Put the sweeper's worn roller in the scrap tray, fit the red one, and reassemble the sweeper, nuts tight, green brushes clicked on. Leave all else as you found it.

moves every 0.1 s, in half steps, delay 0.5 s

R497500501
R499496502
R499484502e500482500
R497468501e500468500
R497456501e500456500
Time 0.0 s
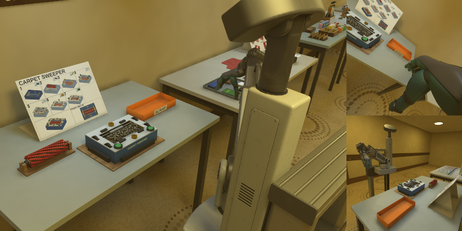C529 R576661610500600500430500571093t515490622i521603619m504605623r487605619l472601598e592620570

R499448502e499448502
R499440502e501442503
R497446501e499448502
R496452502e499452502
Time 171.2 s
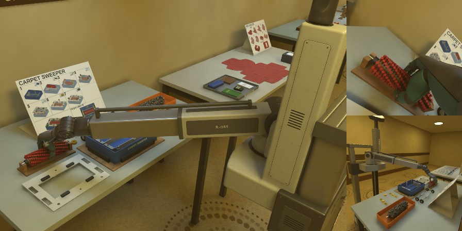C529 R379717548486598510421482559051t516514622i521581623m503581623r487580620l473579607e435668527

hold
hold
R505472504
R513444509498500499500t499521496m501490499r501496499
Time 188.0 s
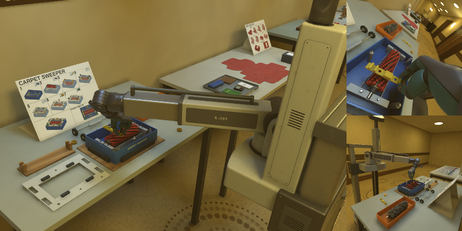C529 R451700565500600504569498573011t514534622i524560622m507561623r492529564l483531556e460649536

R502502501m500496498
hold
hold
R500500503
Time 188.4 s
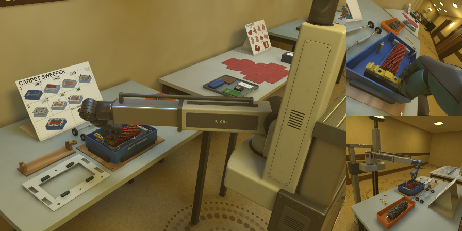C529 R447707561500600503569498573012t515533622i523560622m506561622r492529564l483531556e455654532

R502502504497500500500
R500504506494500500500
R499506504
R500508503
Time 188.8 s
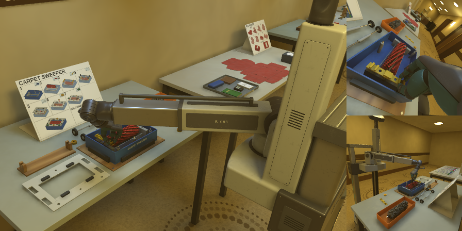C529 R447707560499600503569498573012t515533622i523560622m506561622r492529564l483531556e456654532

R502508501
R502508501
R499508502
R499506502
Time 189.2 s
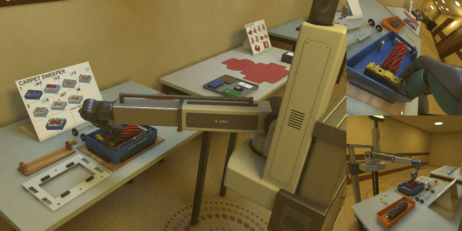C529 R447708561499600501569500573012t515533622i523560622m506561622r492529564l483531556e456655534

R500506503
R500506503
hold
hold
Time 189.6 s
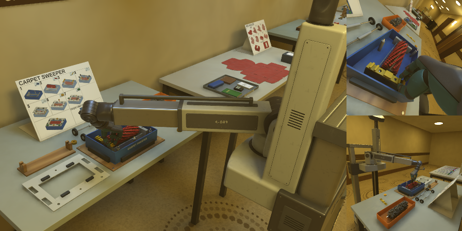C529 R447710561499600501569500573012t515533622i523560622m506561622r492529564l483531556e456656534

hold
Rt500504499i500499500m500498500r500500499
Rt501500500i500501500m500499500r500500501l501500500
R502500504t500499500m500501500r499500500l499500500
